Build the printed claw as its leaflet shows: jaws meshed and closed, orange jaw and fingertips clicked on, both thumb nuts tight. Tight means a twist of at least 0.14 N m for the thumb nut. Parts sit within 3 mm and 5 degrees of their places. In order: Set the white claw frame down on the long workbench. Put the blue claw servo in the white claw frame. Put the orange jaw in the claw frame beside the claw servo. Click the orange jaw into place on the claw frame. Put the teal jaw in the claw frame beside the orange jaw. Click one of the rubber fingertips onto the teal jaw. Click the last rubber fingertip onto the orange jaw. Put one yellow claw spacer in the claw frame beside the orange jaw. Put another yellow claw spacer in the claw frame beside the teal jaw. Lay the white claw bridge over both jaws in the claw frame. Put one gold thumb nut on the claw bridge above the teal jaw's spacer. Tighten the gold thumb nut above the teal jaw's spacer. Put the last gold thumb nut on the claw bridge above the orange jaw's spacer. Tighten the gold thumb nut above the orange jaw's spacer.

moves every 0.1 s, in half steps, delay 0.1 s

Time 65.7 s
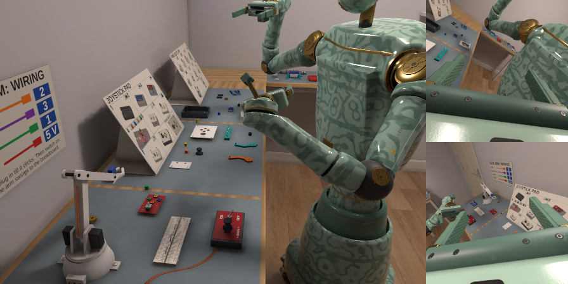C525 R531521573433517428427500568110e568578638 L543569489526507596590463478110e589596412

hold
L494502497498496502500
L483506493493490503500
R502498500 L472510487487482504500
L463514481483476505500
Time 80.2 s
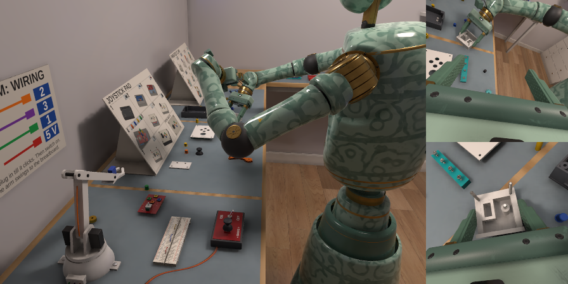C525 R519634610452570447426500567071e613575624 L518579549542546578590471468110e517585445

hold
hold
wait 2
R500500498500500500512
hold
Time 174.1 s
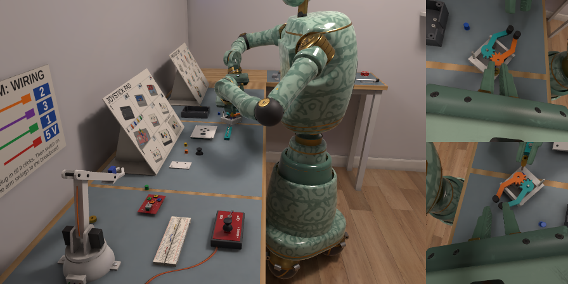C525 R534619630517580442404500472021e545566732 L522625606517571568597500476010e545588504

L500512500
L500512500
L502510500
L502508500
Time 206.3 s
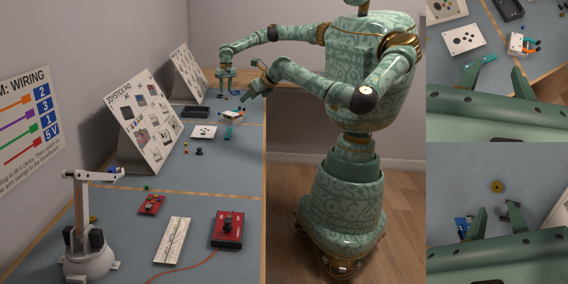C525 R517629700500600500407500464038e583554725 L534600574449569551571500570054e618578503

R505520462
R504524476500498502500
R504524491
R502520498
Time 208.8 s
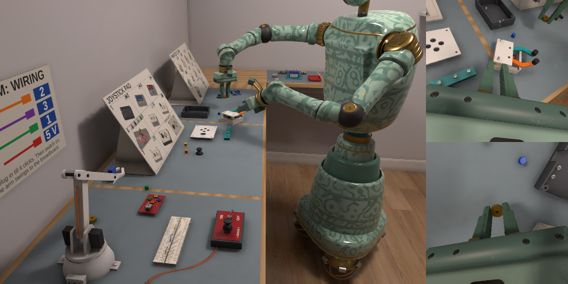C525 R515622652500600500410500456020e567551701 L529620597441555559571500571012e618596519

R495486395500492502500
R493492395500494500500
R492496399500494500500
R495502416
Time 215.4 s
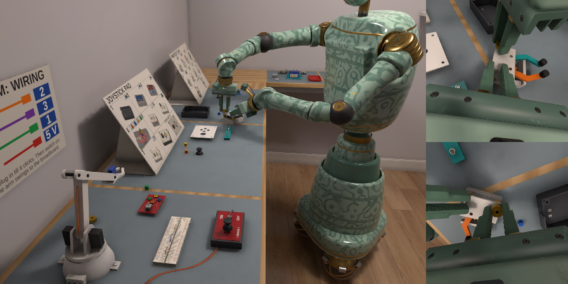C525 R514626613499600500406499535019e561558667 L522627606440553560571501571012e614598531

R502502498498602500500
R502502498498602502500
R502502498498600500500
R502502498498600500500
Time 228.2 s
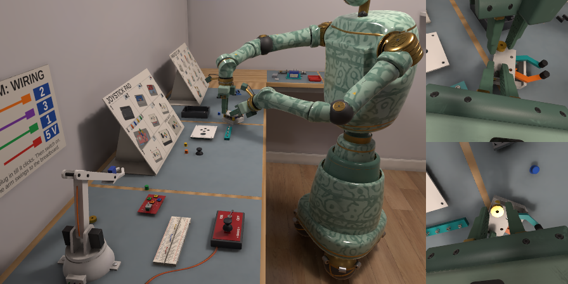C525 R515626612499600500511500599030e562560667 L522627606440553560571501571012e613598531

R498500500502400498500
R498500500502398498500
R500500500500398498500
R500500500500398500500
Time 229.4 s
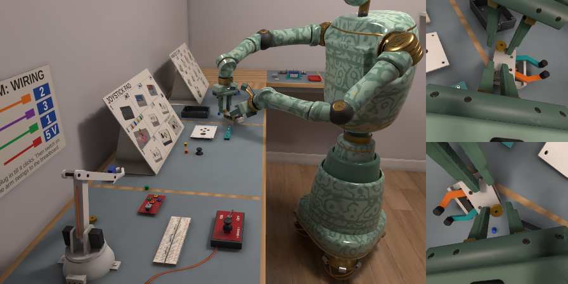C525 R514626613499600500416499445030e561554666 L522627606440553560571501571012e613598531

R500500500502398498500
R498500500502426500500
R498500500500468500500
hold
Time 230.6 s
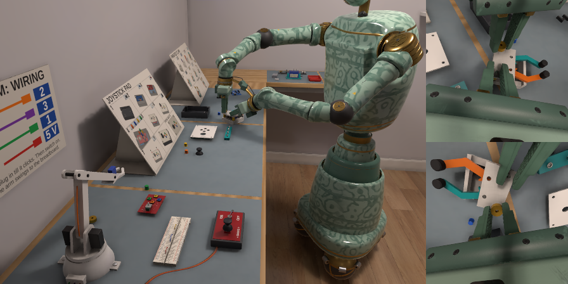C525 R514626613499600501468500405019e561553665 L522627606440553560571501571012e613598531

R500502498498600500500
R500502498496602501500
R500502498496602501500
R498502498496602501500
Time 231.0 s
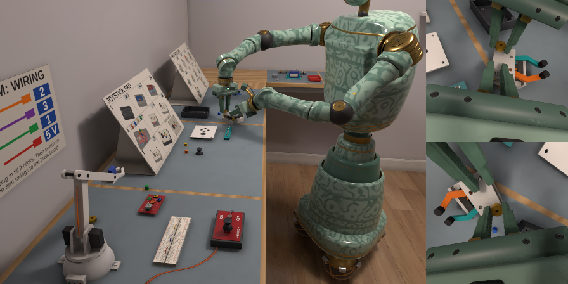C525 R514626613499600501411500455019e561555666 L522627606440553560571501571012e613598531

R498502498498602502500
R498502498498602502500
R498502500496600501500
R498502500496602501500
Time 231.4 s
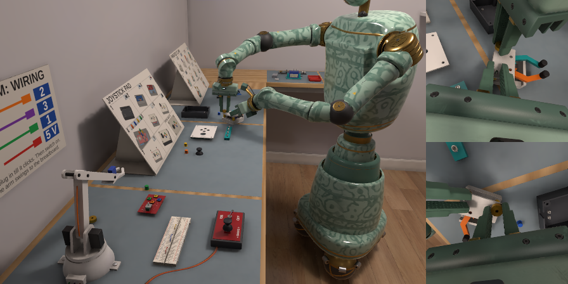C525 R515626613500600501405499531019e561556666 L522627606440553560571501571012e613598531

R498502500498602502500
R498502500498602502500
R498502500498602502500
R498502500498602502500
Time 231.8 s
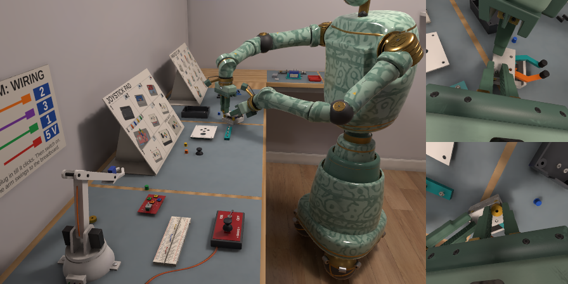C525 R515626613499600500454500589019e561558667 L522627606440553560571501571012e613598531

R498502500498602500500
R498502500498584500500
R498502500498556500500
R498502500498538500500
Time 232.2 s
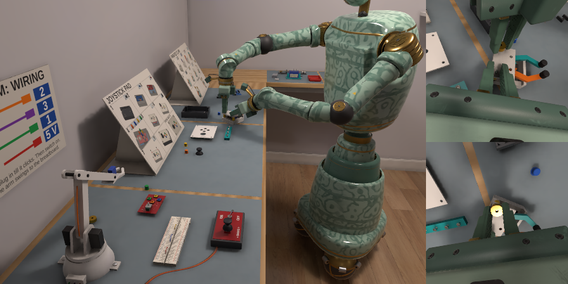C525 R515626612499600500520500598019e562560667 L522627606440553560571501571012e613598531

R498502500500534502500
R498502500500534502500
R498502502498534500500e501512504
R498502502498552500500
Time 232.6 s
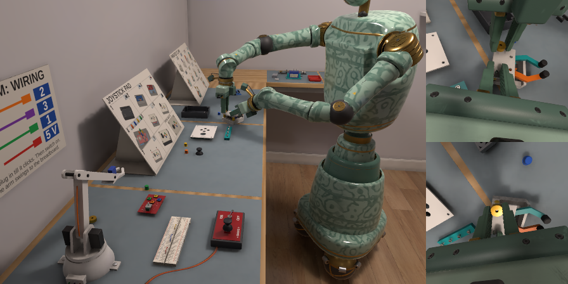C525 R514626612499600500546500589019e562560667 L522627606440553560571501571012e613598531

R500502502498580502500
R500502502498596502500
R500502502498602502500
R500502500498602500500
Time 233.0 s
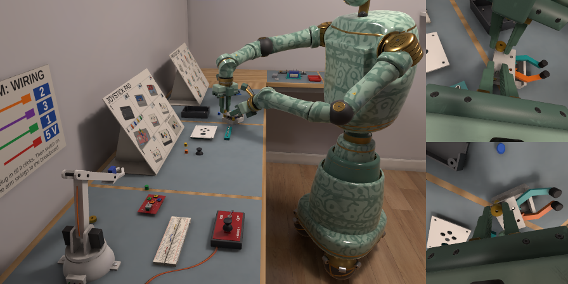C525 R514626612499600500589501546019e562563667 L522627606440553560571501571012e613598531

R500504500498602500500
R500504500498602502500
R500504500498602502500
R500504500498602500500
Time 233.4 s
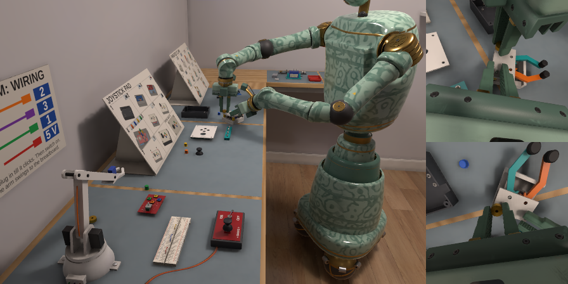C525 R514626612499600500595501469019e562565667 L522627606440553560571501571012e613598531

R502504500498602500500
R502504500498574500500
R502504500500532500500
hold
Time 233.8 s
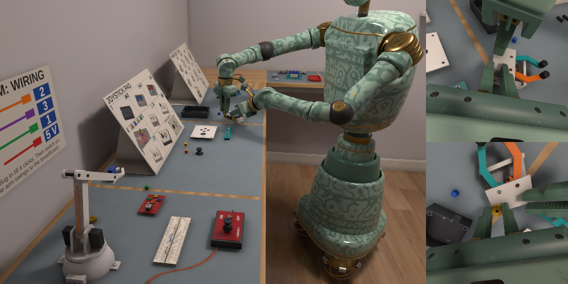C525 R514626613499600500559501419019e563568667 L522627606440553560571501571012e613598531

hold
R500500500500500500500
hold
hold
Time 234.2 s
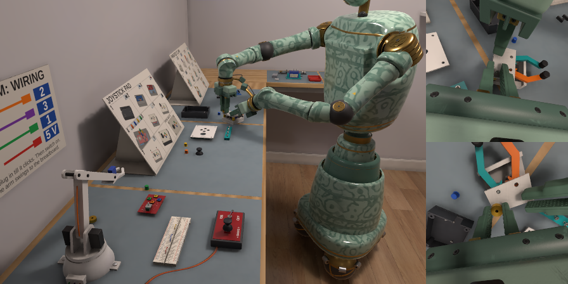C525 R514626613499600501557501418019e563568667 L522627606440553560571501571012e613599531

hold
R500500500500498500511
hold
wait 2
R498502500500496500500
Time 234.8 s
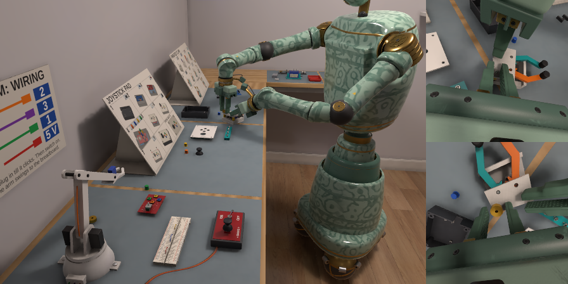C525 R514626613499600501558501418030e563568667 L522627606440553560571501571012e613598531

R498502500500460500500
R500502500500420498500
R500502500502402498500
R500502500502398498500
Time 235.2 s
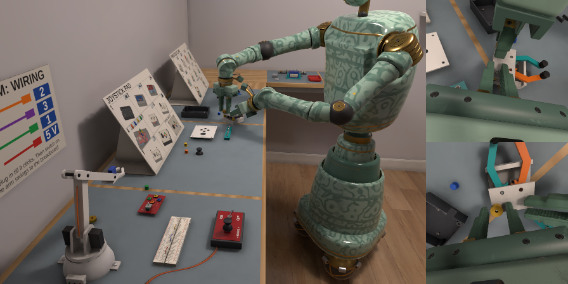C525 R514626613499600500580501440030e563567667 L522627606440553560571501571012e613598531

R500500500500396498500
R498500500500398500500
R498500500502400500500
R500500500502398498500
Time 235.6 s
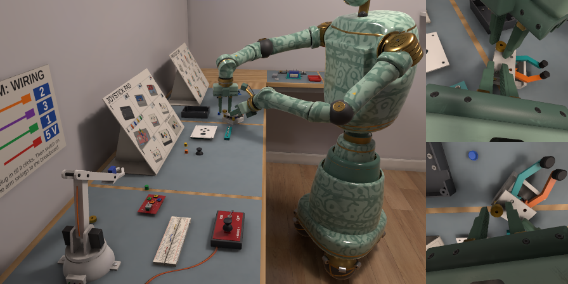C525 R514627613499600500599501514030e562564667 L522627606440553560571501571012e613598531

R500500500502398498500
R498498500502398500500
R498500500500396500500
R498500500500398498500
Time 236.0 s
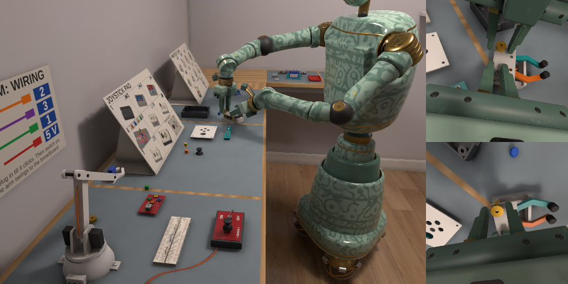C525 R514627613498600500560501580030e562561667 L522627606440553560571501571012e613598531

R498500500502398498500
R500500500502398500500
R500500500502398500500
R498500500502398498500
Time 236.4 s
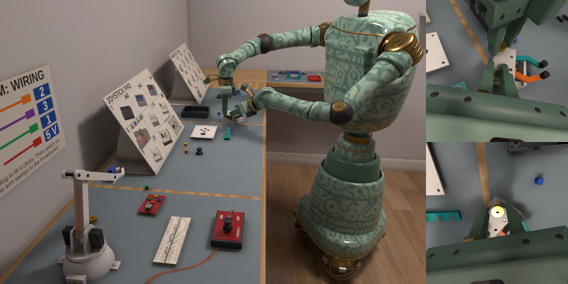C525 R515627612499600500486500599030e561559667 L522627606440553560571501571012e613598531

R498500500502398498500
R498500500500398500500
R500500500500398500500
R500500500502398498500
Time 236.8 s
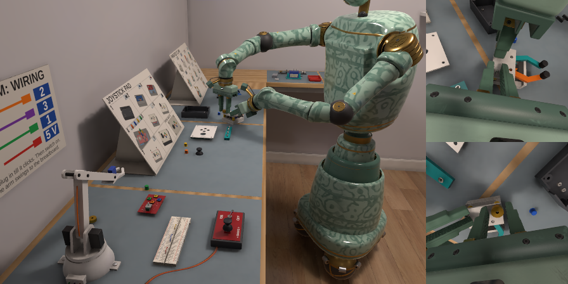C525 R514627612499600500420499560030e561557667 L522627606440553560571501571012e613598531

R498500500502398498500
R498500500502398498500
R500500500502398500500
R500500502502400500500
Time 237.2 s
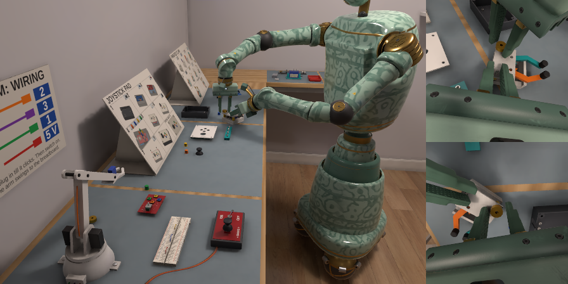C525 R514627612500600500401500485030e561555666 L522627606440553560571501571012e613598531

R500500500502398498500
R498500500502398498500
R498500500500396498500
R498500500502402498500
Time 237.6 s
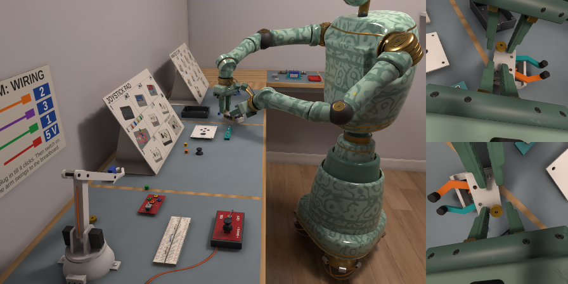C525 R514627612499600500440500420030e561553665 L522627606440553560571501571012e613598531

R500500500502438500500
R500500500500478500500
hold
R500502500500500500469
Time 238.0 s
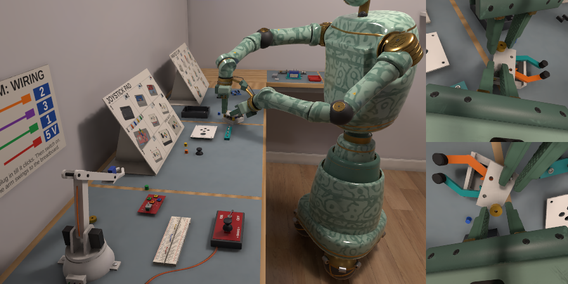C525 R514626612499600500484500401030e561553665 L522627606440553560571501571012e613598531

R500502500
hold
hold
R498500500500506500500
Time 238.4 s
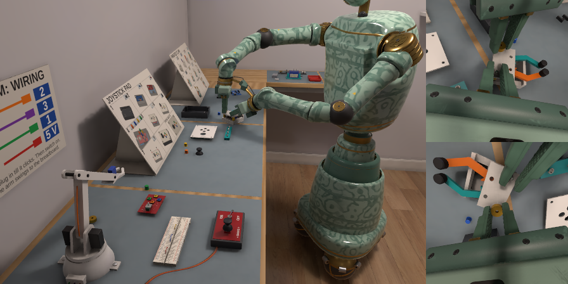C525 R515627613499600500484500401019e561553665 L522627606440553560571501571012e613598531

R498500500500540500500
R498500500498580500500
R500502500498598500500
R500502500498600500500
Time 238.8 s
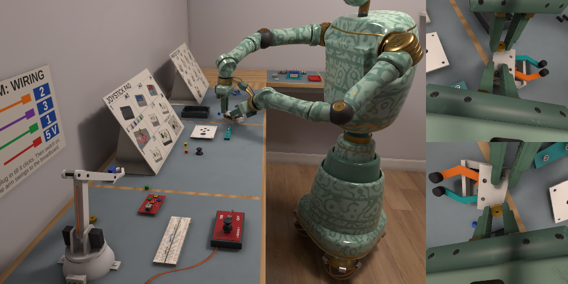C525 R514627613499600501454500411019e561553665 L522627606440553560571501571012e613598531

R500502500496602501500e499514508
R500502500496604501500
R500502500498604502500
R500502500498600500500
